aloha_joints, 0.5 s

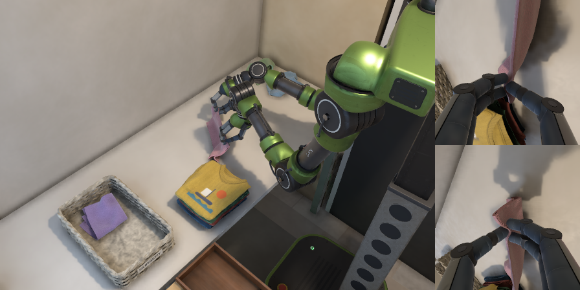R joints -7 18 79 52 -52 121, 680 -40 920, 29 34 -90, -58 -68 -44, 0, tips 0 -7 142, 12 7 144, -12 7 144. L joints -22 13 96 11 -110 76, 541 80 920, 34 36 -87, -55 -67 -50, 0, tips 0 6 142, 12 -8 144, -12 -7 144. Torso joints 687. Base. Camera -140 978 2050, 44 -54 -72, -77 -64 1
[-0.391, 0.228, 1.676, 0.190, -1.927, 1.320, 0.00, 0.000, 0.006, 0.142, 0.012, -0.008, 0.144, -0.012, -0.007, 0.144, -0.117, 0.315, 1.380, 0.912, -0.902, 2.112, 0.00, 0.000, -0.007, 0.142, 0.012, 0.007, 0.144, -0.012, 0.007, 0.144, 0.687, 0.000, 0.000, 0.000]

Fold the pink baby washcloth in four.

[-0.484, 0.193, 1.636, 0.148, -1.851, 1.382, 0.00, 0.000, -0.015, 0.129, 0.012, 0.011, 0.135, -0.012, 0.011, 0.135, -0.055, 0.230, 1.397, 1.040, -0.894, 1.962, 0.00, 0.000, 0.015, 0.128, 0.012, -0.010, 0.135, -0.012, -0.010, 0.135, 0.687, 0.000, 0.000, -0.001]
